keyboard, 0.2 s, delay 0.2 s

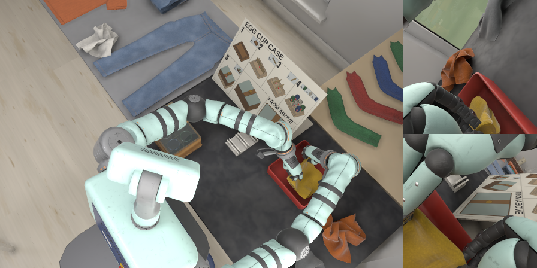R 381 1158 455, 9 99 11, -60 -4 80, 0, tips 12 36 103, 18 48 105, 3 48 105. L 312 1158 398, 13 99 5, -62 4 78, 0, tips 13 -36 103, 18 -48 105, 4 -49 104. Base. Camera 1228, 0 90 43, 100 0 0

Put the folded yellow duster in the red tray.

R> a6 f8 w9 L> a7 f8 w9 x1
